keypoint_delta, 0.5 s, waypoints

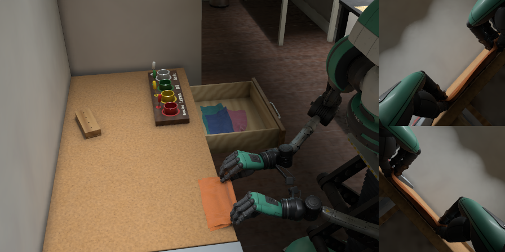R 103 944 1083, -79 61 -11, -55 -77 -32, 0, tips 14 40 125, 19 51 126, 3 49 125, -12 47 121, -28 49 109. L 121 940 912, -79 61 -10, 62 77 -16, 0, tips 13 -37 125, 21 -49 125, 4 -49 126, -12 -47 122, -28 -49 109. Base. Camera 1763, -1 56 83, 100 1 0

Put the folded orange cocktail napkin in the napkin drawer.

R415354490616572516603590514t503525490i501484494m501495497r500500500l500501500 L417359489618571514605589513t504474490i498513495m500506497r500500500l500499500 B500500500
